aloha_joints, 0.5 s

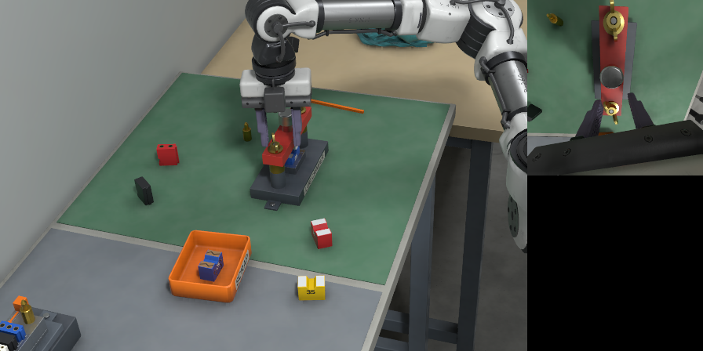R joints 67 107 -75 103 -69 100 -69, 694 -101 111, -1 0 -100, -95 -32 1, 43. Torso joints 543. Base. Camera 167 994 932, 37 -71 -59, -91 -40 -8
[1.171, 1.876, -1.307, 1.790, -1.201, 1.754, -1.205, 0.39, 0.543, 0.000, 0.000, 0.000]

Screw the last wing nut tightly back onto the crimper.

[1.140, 1.882, -1.314, 1.788, -1.200, 1.747, -1.177, 0.39, 0.543, 0.000, 0.000, 0.000]
